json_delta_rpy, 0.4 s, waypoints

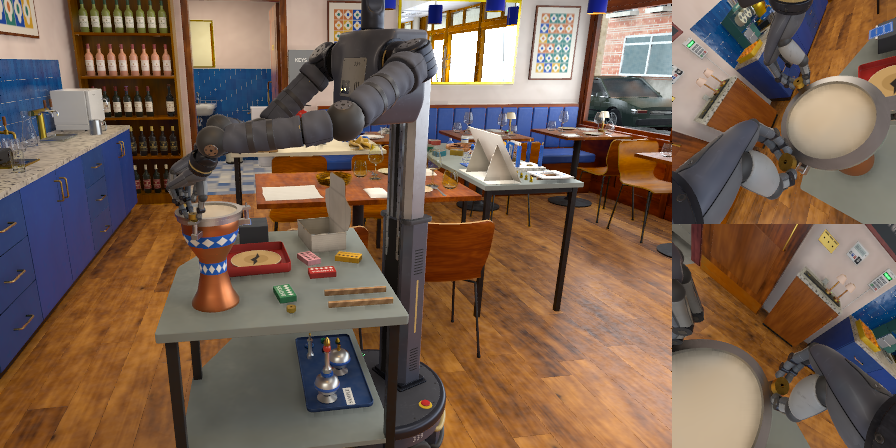R 626 -94 298, 0 0 -100, 93 -37 0, 22, tips 15 29 124, 24 65 126, 6 66 125, -10 42 56, -22 42 51. L 660 82 297, 0 0 -100, -38 92 0, 20, tips 16 -30 123, 23 -65 125, 6 -64 125, -10 -42 56, -22 -42 51. Base. Camera 1028 1344 666, -51 -81 -30, -85 53 0

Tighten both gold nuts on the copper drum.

{"right": {"position": {"x": -0.4, "y": -0.4, "z": -0.2}, "rotation": {"roll": -0.2, "pitch": -0.3, "yaw": 4.1}, "grip": 0.31, "thumb": {"thumb_x": 0.4, "thumb_y": -5.0, "thumb_z": 0.1}, "index": {"index_x": 0.2, "index_y": 4.7, "index_z": 0.2}, "middle": {"middle_x": 0.0, "middle_y": 4.5, "middle_z": 0.7}, "ring": {"ring_x": -0.1, "ring_y": -0.6, "ring_z": 0.3}, "little": {"little_x": 0.3, "little_y": 0.0, "little_z": 0.0}}, "left": {"position": {"x": 0.2, "y": -0.3, "z": -0.2}, "rotation": {"roll": 0.2, "pitch": 0.2, "yaw": 3.4}, "grip": 0.27, "thumb": {"thumb_x": -0.5, "thumb_y": 3.7, "thumb_z": 0.5}, "index": {"index_x": -0.7, "index_y": -3.3, "index_z": 0.1}, "middle": {"middle_x": -0.5, "middle_y": -3.2, "middle_z": 0.1}, "ring": {"ring_x": 0.0, "ring_y": 1.0, "ring_z": 0.0}, "little": {"little_x": 0.4, "little_y": 0.2, "little_z": 0.5}}}
